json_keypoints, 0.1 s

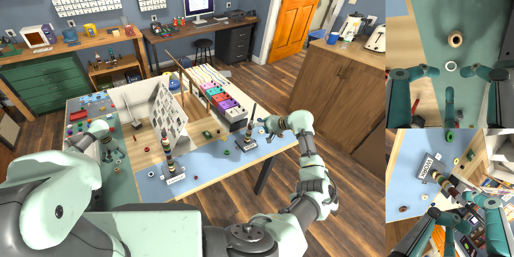R 645 -446 199, 60 35 -72, 62 36 69, 50, tips 0 28 102, 31 18 147, -31 17 147. L 598 340 46, 0 0 -100, -77 63 0, 42, tips 0 29 132, 25 -15 133, -25 -15 132. Base. Camera -18 -141 857, 71 4 -70, 1 -100 -5
{"right": {"points": [573.5, -488.3, 285.5, 623.2, -459.3, 174.4, 667.1, -433.6, 223.2], "thumb": [0.0, 28.3, 102.4], "index": [30.9, 17.7, 146.8], "middle": [-31.2, 17.4, 147.0]}, "left": {"points": [598.3, 340.6, 165.7, 574.3, 359.9, 45.6, 622.5, 320.3, 45.7], "thumb": [0.0, 29.3, 132.5], "index": [25.0, -14.6, 132.7], "middle": [-25.3, -14.8, 132.3]}, "base": [0.0, 0.0, 0.000]}

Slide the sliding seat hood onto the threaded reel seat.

{"right": {"points": [573.5, -488.2, 285.6, 623.2, -459.2, 174.5, 667.3, -433.4, 223.4], "thumb": [0.0, 28.3, 102.6], "index": [30.5, 17.8, 146.7], "middle": [-30.9, 17.2, 146.3]}, "left": {"points": [597.9, 340.3, 156.2, 573.9, 359.6, 36.1, 621.9, 320.2, 36.2], "thumb": [0.0, 28.7, 131.7], "index": [25.3, -14.8, 132.8], "middle": [-25.2, -14.1, 132.7]}, "base": [0.0, -0.1, 0.000]}
